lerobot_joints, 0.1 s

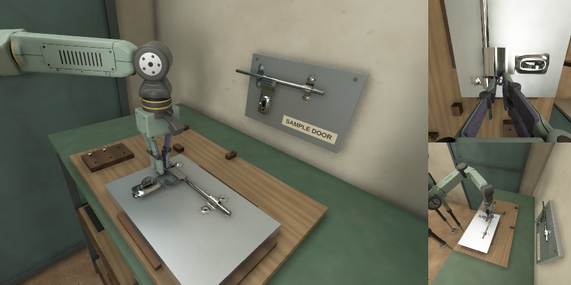R joints -80 107 83 116 72 89 49, 630 148 73, 0 0 -100, -100 -8 0, 12. Torso joints 590. Camera 423 -295 406, 56 66 -49, 78 -62 6
{"j1.pos": -80.2, "j2.pos": 106.5, "j3.pos": 83.3, "j4.pos": 115.6, "j5.pos": 72.4, "j6.pos": 88.6, "j7.pos": 49.4, "grip.pos": 10, "t1.pos": 590.4}

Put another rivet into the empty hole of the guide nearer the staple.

{"j1.pos": -80.4, "j2.pos": 105.9, "j3.pos": 82.5, "j4.pos": 115.6, "j5.pos": 72.4, "j6.pos": 89.8, "j7.pos": 56.3, "grip.pos": 10, "t1.pos": 590.3}
